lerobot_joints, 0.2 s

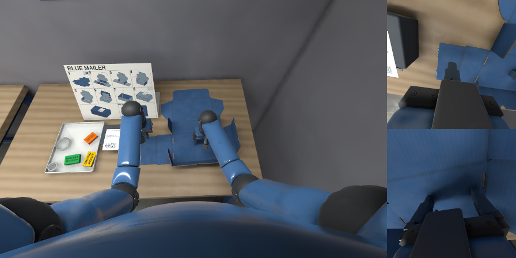R joints -19 14 74 0 -87 16, 491 -75 15, 0 0 -100, 5 -100 0, 93. L joints 0 10 91 0 -100 3, 497 218 84, 1 0 -100, 6 -100 1, 0. Torso joints 819. Base. Head -2 61. Camera 89 -2 877, 48 -2 -87, -3 -100 0
{"right_j1.pos": -18.8, "right_j2.pos": 13.6, "right_j3.pos": 73.5, "right_j4.pos": 0.0, "right_j5.pos": -87.1, "right_j6.pos": 16.0, "right_grip.pos": 99, "left_j1.pos": 0.4, "left_j2.pos": 10.1, "left_j3.pos": 90.7, "left_j4.pos": 0.3, "left_j5.pos": -100.4, "left_j6.pos": 2.9, "left_grip.pos": 0, "t1.pos": 818.7, "forward.pos": 0.0, "left.pos": 0.0, "turn_left.pos": 0.0, "pan.pos": -1.9, "tilt.pos": 61.2}

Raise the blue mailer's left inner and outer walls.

{"right_j1.pos": -18.7, "right_j2.pos": 14.2, "right_j3.pos": 69.9, "right_j4.pos": 0.1, "right_j5.pos": -84.4, "right_j6.pos": 15.8, "right_grip.pos": 100, "left_j1.pos": 7.0, "left_j2.pos": 5.7, "left_j3.pos": 90.3, "left_j4.pos": -0.1, "left_j5.pos": -96.0, "left_j6.pos": -3.7, "left_grip.pos": 0, "t1.pos": 817.6, "forward.pos": 0.0, "left.pos": -0.1, "turn_left.pos": 0.0, "pan.pos": -2.0, "tilt.pos": 61.2}
